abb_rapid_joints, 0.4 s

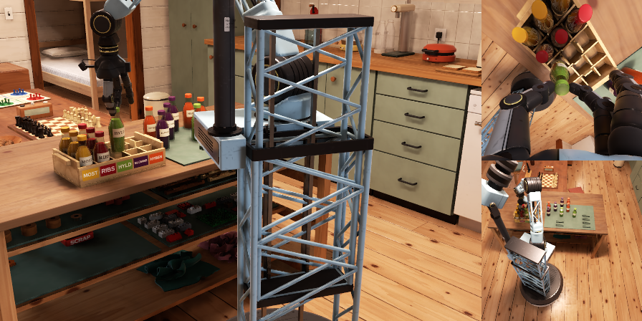R joints -27 27 27 112 -23 44 89, 475 435 1037, 7 -3 -100, 93 -36 8, 22, tips 0 -24 175, 30 95 176, 0 22 177, -30 95 177. Torso joints 543. Base. Camera -1354 562 1464, 90 -28 -33, -30 -96 0
MoveAbsJ [-26.6,26.7,26.7,112.4,-22.9,44.2,88.6], vmax, fine, tool0;
g_MoveTo 22.4;
Set_thumb [0.0,-23.9,175.1];
Set_index [30.3,95.1,176.0];
Set_middle [0.0,21.8,177.3];
Set_ring [-30.3,94.9,176.6];
Set_torso [543.2];
Set_base [0.0,0.0,0.0];

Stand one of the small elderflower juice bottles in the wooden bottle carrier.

MoveAbsJ [-28.0,30.4,25.0,113.9,-26.4,39.5,91.7], vmax, fine, tool0;
g_MoveTo 7.5;
Set_thumb [0.0,-8.9,169.2];
Set_middle [0.0,-1.4,168.1];
Set_ring [-30.3,94.8,176.6];
Set_base [0.1,0.0,0.0];
